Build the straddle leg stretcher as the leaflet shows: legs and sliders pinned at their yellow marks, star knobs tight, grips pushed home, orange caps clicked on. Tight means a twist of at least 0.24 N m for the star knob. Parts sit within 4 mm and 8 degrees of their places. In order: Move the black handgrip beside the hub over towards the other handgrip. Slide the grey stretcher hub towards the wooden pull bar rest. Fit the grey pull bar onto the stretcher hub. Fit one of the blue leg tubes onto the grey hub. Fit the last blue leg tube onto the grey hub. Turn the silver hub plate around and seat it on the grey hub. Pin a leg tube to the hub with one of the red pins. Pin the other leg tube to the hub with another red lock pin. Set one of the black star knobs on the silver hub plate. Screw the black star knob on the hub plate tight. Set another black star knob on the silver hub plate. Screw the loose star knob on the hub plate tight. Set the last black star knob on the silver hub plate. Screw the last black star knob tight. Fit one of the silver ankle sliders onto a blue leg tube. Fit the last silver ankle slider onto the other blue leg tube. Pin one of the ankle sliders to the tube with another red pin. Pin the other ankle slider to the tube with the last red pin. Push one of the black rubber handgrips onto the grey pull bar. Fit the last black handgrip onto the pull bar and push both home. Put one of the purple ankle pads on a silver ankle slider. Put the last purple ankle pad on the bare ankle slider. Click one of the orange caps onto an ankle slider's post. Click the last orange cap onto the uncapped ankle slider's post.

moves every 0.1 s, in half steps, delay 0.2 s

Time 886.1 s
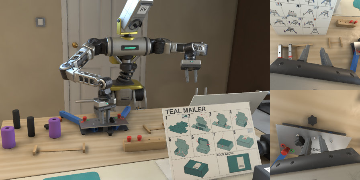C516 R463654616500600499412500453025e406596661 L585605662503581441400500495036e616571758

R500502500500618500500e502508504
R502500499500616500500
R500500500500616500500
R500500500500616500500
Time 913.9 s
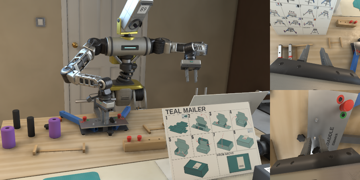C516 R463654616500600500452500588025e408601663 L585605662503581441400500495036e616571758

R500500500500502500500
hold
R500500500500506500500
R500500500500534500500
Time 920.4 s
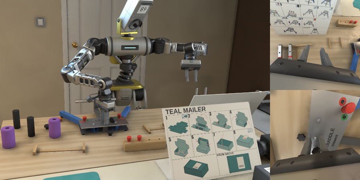C516 R463654616500600500438500578025e408599662 L585605662503581441400500495036e616571758

R500500500500558500500
R500500500500544500500
hold
R500500500500502500500
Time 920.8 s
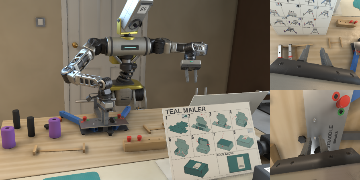C516 R463654616500600500461500592025e408601663 L585605662503581441400500495036e616571758

hold
R500500500500506500500
R501500502500534500500
R501502502500560500500
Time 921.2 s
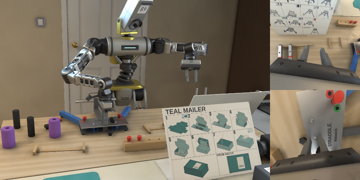C516 R463654616500600500464500593025e408601663 L585605662503581441400500495036e616571758

R500502500500546500500
hold
hold
R500500500
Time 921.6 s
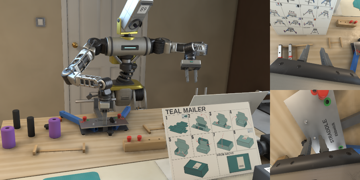C516 R463654616500600500493500600025e409603663 L585605662503581441400500495036e616571758

R500500500500506500500
R500500500500536500500
R500500500500560500500e501504502
R500500500500546500500
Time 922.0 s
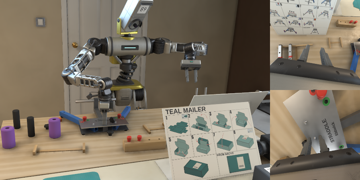C516 R463654616500600500499500600025e409603663 L585605662503581441400500495036e616571758

hold
hold
hold
R500500500500520500500
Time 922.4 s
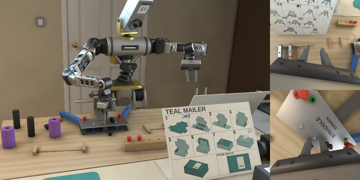C516 R463654616500600500526500597025e409603663 L585605662503581441400500495036e616571758

R500500500500538500500
R500500500500530500500
hold
hold
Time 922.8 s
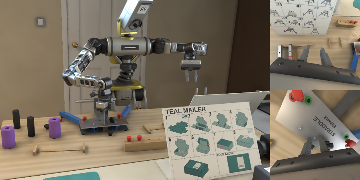C516 R463654616500600500542500591025e409604664 L585605662503581441400500495036e616571758

R500500500500500500518
hold
hold
hold
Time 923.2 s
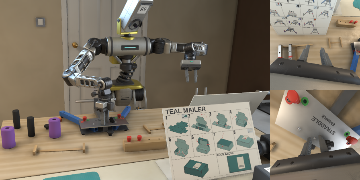C516 R463654616500600500544500590030e409604664 L585605662503581441400500495036e616571758

R500500500500492500500
R500500500500452500500
R500500500498412501500
R502500499500392500500
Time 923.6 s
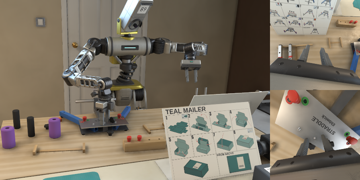C516 R463654616500600500538500593043e409604664 L585605662503581441400500495036e616571758

R500500500500388500500e492480493
R500500500500388500500
R500498500500388500500
R500500500500388500500
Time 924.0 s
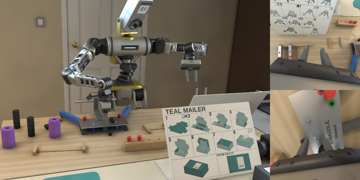C516 R463654616500600500460500592043e408600662 L585605662503581441400500495036e616571758

R499500498500388500500
R498500501500388500500e495482494
R500500500500396500500
R500500500500434500500
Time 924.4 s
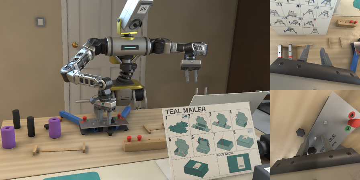C516 R463654616500600500409500541043e407599662 L585605662503581441400500495036e616571758

R500500500500476500500
hold
hold
R500500500500500500482
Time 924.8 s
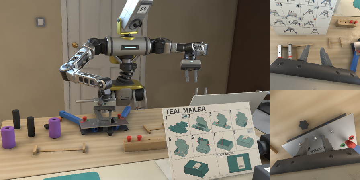C516 R463654616500600500400500492043e407596661 L585605662503581441400500495036e616571758

hold
hold
hold
R500500500500522500500
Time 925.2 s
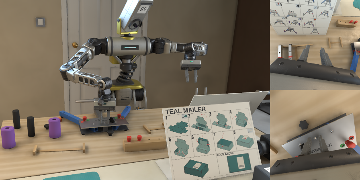C516 R463654616501600500400500492025e407596661 L585605662503581441400500495036e616571758

R500500500500558500500
R500500500500564500500
R500500500500534500500
hold
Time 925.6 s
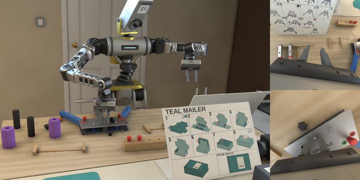C516 R463654616500600500402501519025e407598661 L585605662503581441400500495036e616571758

R502500499500500500500
hold
R500500500500518500500
R500500500500552500500
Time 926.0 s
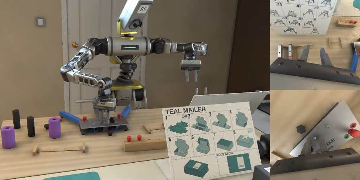C516 R463654616500600500404500527025e407598661 L585605662503581441400500495036e616571758

R500500500500558500500
R500500500500532500500
hold
hold
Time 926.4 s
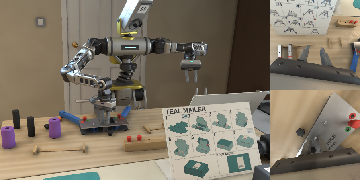C516 R463654616500600500416500555025e408599662 L585605662503581441400500495036e616571758

R500500500500534500500e499498498
R498500501500564500500
R498500501500548500500
R500500500
